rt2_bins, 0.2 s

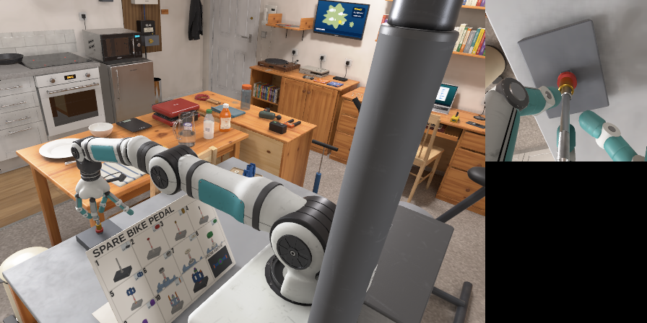R 822 27 981, 3 0 -100, -34 94 -1, 26, tips 0 -21 146, 113 -37 129, 12 17 146, -12 17 147, -113 -37 129. Base. Camera -115 469 1721, 52 -71 -47, -78 -62 7

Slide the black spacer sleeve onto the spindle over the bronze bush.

0 128 128 131 128 128 128 215 128 129 128 128 128 128 128 128 128 129 127 128 128 128 128 128 128 128
